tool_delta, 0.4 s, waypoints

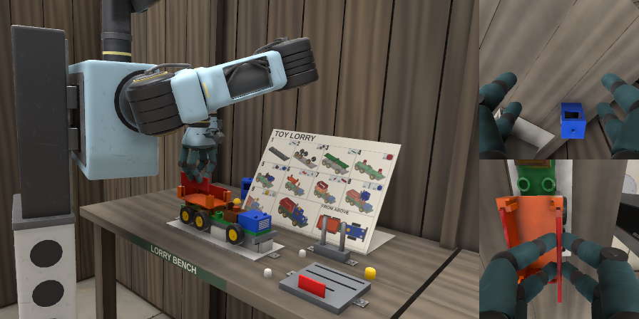R -102 232 1006, 0 100 0, -69 0 -72, 0, tips 19 -7 129, 19 7 130, -19 7 130, -19 -7 130. L -104 229 1354, 0 100 0, 11 0 99, 87, tips 18 52 131, 19 -52 131, -19 -51 131, -19 52 132. Base. Camera 389, 1 18 98, 100 -4 0

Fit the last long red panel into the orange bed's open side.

R500499511500500500500t500521487i500464473m500464473r500536473 L500499500500500501499t500500500i500500500m500500500r500500500 B500500500
